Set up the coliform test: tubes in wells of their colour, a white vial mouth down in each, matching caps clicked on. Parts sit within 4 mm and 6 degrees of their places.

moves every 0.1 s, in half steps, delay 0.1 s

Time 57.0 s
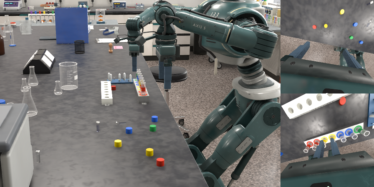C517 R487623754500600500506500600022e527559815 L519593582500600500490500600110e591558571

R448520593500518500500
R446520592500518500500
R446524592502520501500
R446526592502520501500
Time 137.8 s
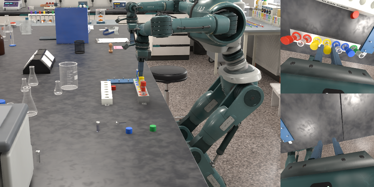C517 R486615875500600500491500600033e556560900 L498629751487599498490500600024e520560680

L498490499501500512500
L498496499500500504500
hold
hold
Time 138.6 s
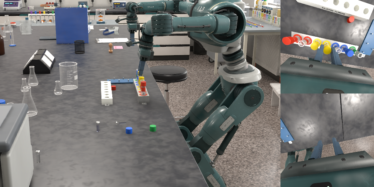C517 R486615875500600500491500600033e556560900 L497630751479598498490500600024e521559680

L500518500
L501524498
L498516499
L500504500
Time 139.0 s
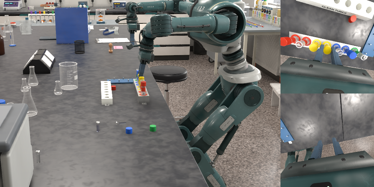C517 R486615875500600500491500600033e556560900 L497633751478598497490500600024e520560680

hold
hold
L500500500501500498510
L500500500501500498509
L500500500500500500500
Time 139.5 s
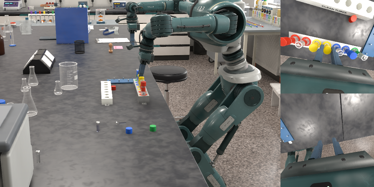C517 R486615875500600500491500600033e556560900 L497633751479598498490500600029e520560680

hold
L502496501500500496500
L502488501501500485500
L501480503503500474500
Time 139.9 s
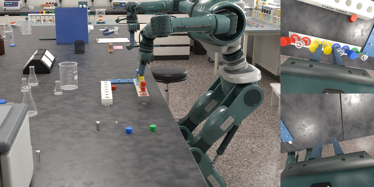C517 R486615875500600500491500600033e556560900 L498633751482598498490500600033e520560680

L504474502503500470500
L504478502504500475500
L502488501
hold
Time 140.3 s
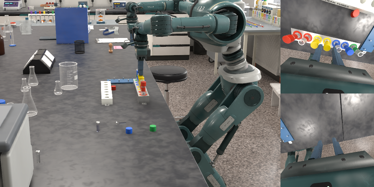C517 R486615875500600500491500600033e556560900 L498628751500600500490500600033e520560680

hold
hold
L500500500500500500476
hold
hold
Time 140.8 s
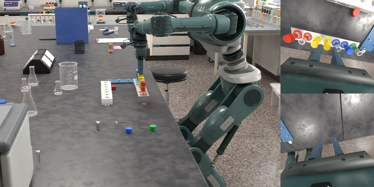C517 R486615875500600500491500600033e556560900 L498628751500600500490500600026e520560680

hold
hold
hold
L500504500
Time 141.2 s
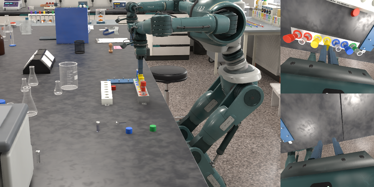C517 R486615875500600500491500600033e556560900 L498628751500600500490500600007e520560680

L500512500
L500518500
L500522500
L501530498
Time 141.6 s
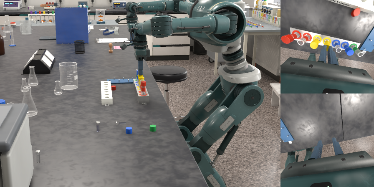C517 R486615875500600500491500600033e556560900 L498629751499600501490499600007e520561680

L501540498
L502542496
L502542496
L502528496
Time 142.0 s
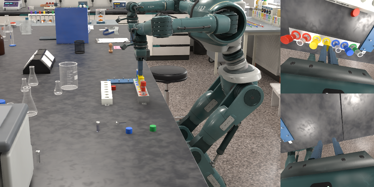C517 R486615875500600500491500600033e556560900 L498630751499600500490499600007e520561681

Re500504500 L502506496e500494500
L502494496
L501492498
hold
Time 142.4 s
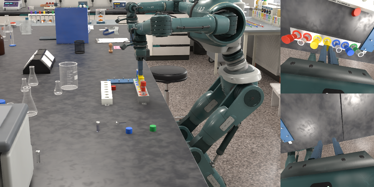C517 R486615875500600500491500600033e556561900 L498629751500600500490500600007e520560680

hold
hold
L497490467500500500525
L494480431
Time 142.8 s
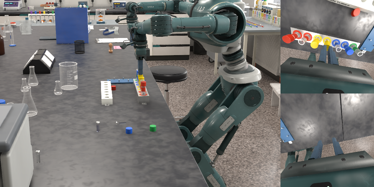C517 R486615875500600500491500600033e556560900 L498627747500600500490500600018e521559678

L492482400
L493494390
L492502384e560498421
L493504383e563494429
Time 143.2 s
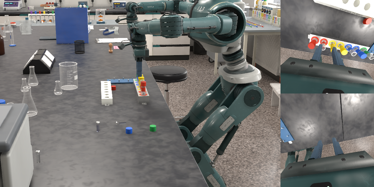C517 R486615875500600500491500600033e556560900 L496626726500600500490500600032e532558661

L491506382
L490508383
L490510383
L490510383
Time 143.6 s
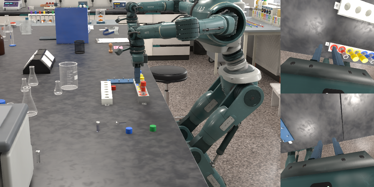C517 R486615875500600500491500600033e556560900 L494627701500600500490500600032e546559649

L491510386e558502463
L492512384e555500468
L492514384e547502475
L491516386499500502500
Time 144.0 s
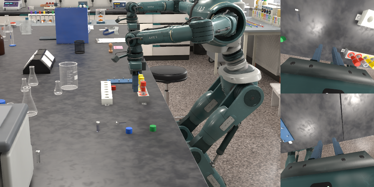C517 R486615875500600500491500600033e556560900 L493630677501600500490500600032e558560642

L489516385
L489518385
L491520386
L491522386
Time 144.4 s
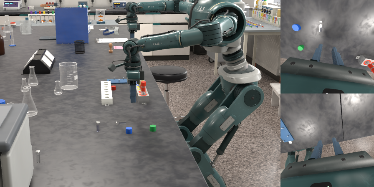C517 R486615875500600500491500600033e556560900 L491634649501600500490500600032e563562640

L491526386e497506501
L491530391e486508506
L490536404499500502500e479512509
L493540424
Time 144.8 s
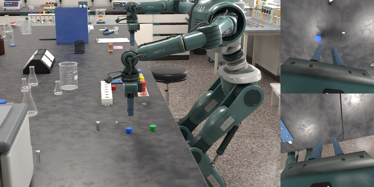C517 R486615875500600500491500600033e556560900 L490640629500600500490500600032e561565641

L496528457
hold
hold
hold
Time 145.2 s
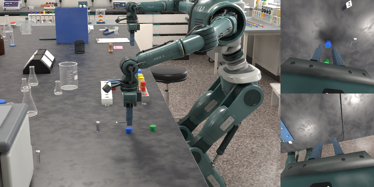C517 R486615875500600500491500600033e556560900 L489643624500600500490500600032e559566642

L499520502500498500507
L498538504
L498546504
L499540502
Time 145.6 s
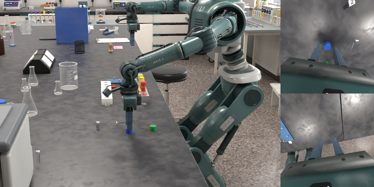C517 R486615875500600500491500600033e556560900 L489651624500600500489500599039e557569643

L499526502
hold
L500500500
hold
L501500498500500500476
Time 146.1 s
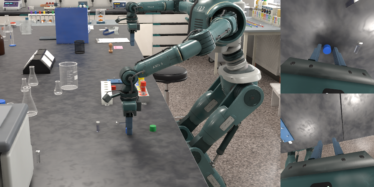C517 R486615875500600500491500600033e556560900 L489653624500600500490500599039e556571643

hold
L500500500
hold
hold
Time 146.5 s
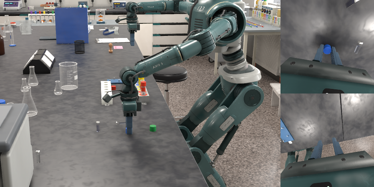C517 R486615875500600500491500600033e556560900 L489653624500600500490500599024e556571643

hold
L499496502
L501476507
L501454519
L504448552
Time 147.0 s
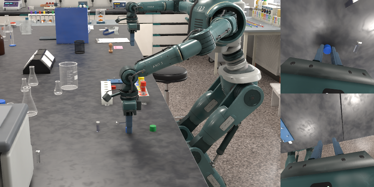C517 R486615875500600500491500600033e556560900 L489648626500600500489500599024e558568642

L507456585
L508464604e516474491
L508468608
L508472608501500498500
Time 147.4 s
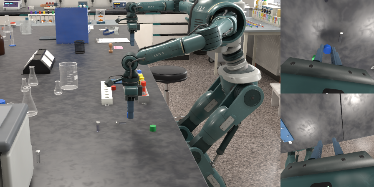C517 R486615875500600500491500600033e556560900 L490641643499600499489501599024e562563640

L508474608
L507476610
L509476611
L507478610
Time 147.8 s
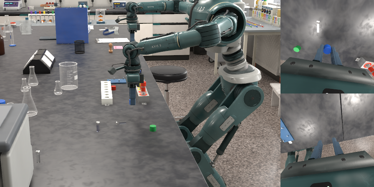C517 R486615875500600500491500600033e556560900 L491635666500600499489501599024e559562641

L508478608e462486520
L508480608501500498500
L507480610
L508484608
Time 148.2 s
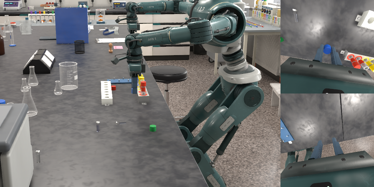C517 R486615875500600500491500600033e556561900 L493630693500600500489500599024e550560646

L508484608
L509484611e441488548
L509484611
L507486610500502500500
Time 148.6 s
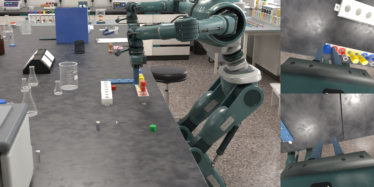C517 R486615875500600500491500600033e556561900 L494627716500600500489500599024e537558656

L506486612
L507490610
L507490610e446492580
L507494610e450494585
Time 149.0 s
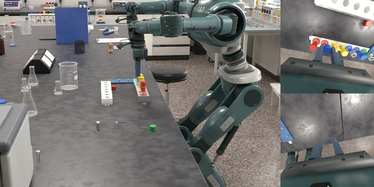C517 R486615875500600500491500600033e556560900 L496624737500600500490500600024e525557672

L508498608500500500500e456500587
L506512594e465506583
L504520573
L502516539
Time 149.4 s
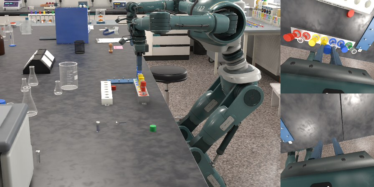C517 R486615875500600500491500600033e556561900 L497626760500600499490501599024e517558689

L500504513
hold
hold
hold
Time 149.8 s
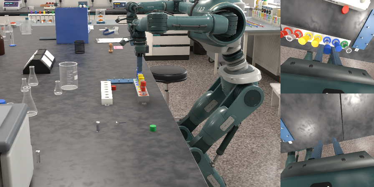C517 R486615875500600500491500600033e556561900 L497627761500600500490500600024e517559690

hold
hold
L499500497
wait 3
L502506501
L502512501
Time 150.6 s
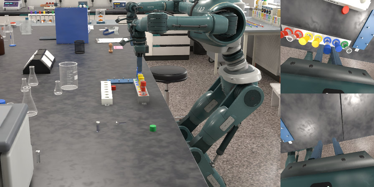C517 R486615875500600500491500600033e556561900 L497627761500600500490500599024e517559690

L502514501
L500514500
L500514500
L500514500
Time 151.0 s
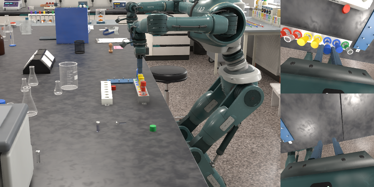C517 R486615875500600500491500600033e556561900 L497630761500600500490500600024e516560690

L500516500
L500518500
L500512500
hold
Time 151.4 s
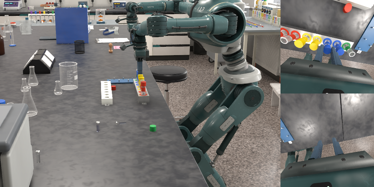C517 R486615875500600500491500600033e556561900 L497633761500600500490500600024e516562691

hold
L500500500500500500510
L500500500500500500509
hold
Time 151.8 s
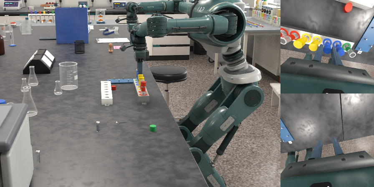C517 R486615875500600500491500600033e556561900 L497633761500600500490500600033e516562691

hold
L500498500
L500492500
L500484500
L500478500
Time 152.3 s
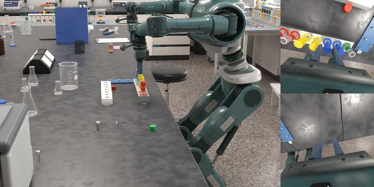C517 R486615875500600500491500600033e556561900 L497631761500600500490500600033e516562690

L498476499
L498484499
L500494500
hold
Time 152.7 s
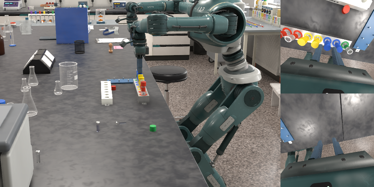C517 R486615875500600500491500600033e556561900 L497628761500600500490500600033e517560690

hold
hold
L500500500500500500476
hold
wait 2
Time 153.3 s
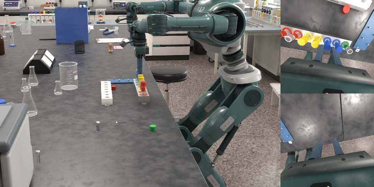C517 R486615875500600500491500600033e556561900 L497628761500600500490500600010e517560690

hold
hold
L500502500
L500506500
L500514500
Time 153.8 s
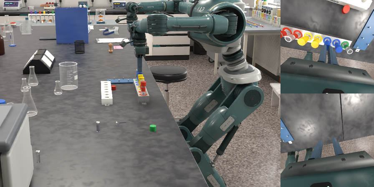C517 R486615875500600500491500600033e556561900 L497628761500600500490500600008e517560690

L500520500
L501526498
L501536498
L501544498
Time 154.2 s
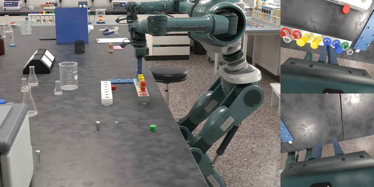C517 R486615875500600500491500600033e556560900 L497629761499600500490500600008e516561690

L502544496
L502540496
L502520496e498504499
L504498497e501490498
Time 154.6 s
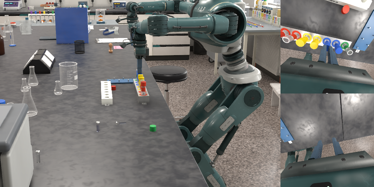C517 R486615875500600500491500600033e556560900 L497630762499600500490500600008e516561690

L504494497
L501494498
hold
hold
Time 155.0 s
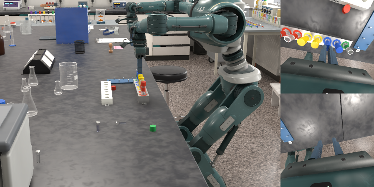C517 R486615875500600500491500600033e556560900 L497629761500600500490500600008e517560690

L476498507500500500525
L450500512
L425520517
L412544521
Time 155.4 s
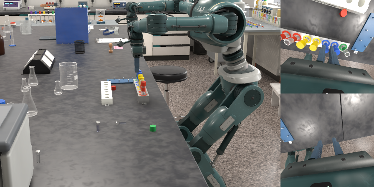C517 R486615875500600500491500600033e556560900 L488630763500600500490500599027e515562695

L406558522
L410562520502500501500
L421558517e497534569
L433550514
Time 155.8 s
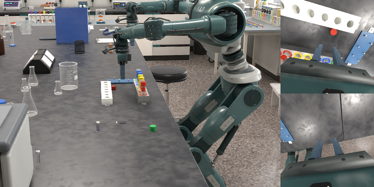C517 R486615875500600500491500600033e556560900 L469642767501600500490500599033e514570709

L460528511
L486510504
hold
hold
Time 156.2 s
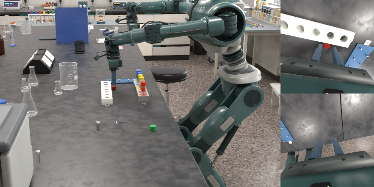C517 R486615875500600500491500600033e556561900 L465646768501600500490500600033e514573715

L496508498499500502507
L495518497
L496532498
L500536500
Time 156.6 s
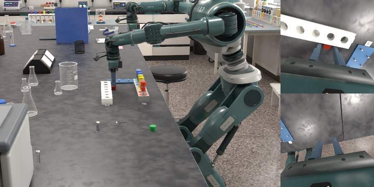C517 R486615875500600500491500600033e556561900 L464649768500600500490500599040e514575716

L502526501
hold
hold
hold
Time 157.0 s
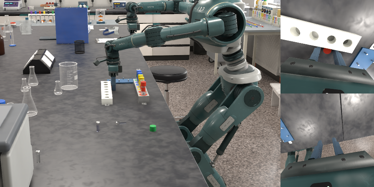C517 R486615875500600500491500600033e556561900 L464653768500600500490500600040e515577717

L500500500500500500476
hold
hold
hold
hold
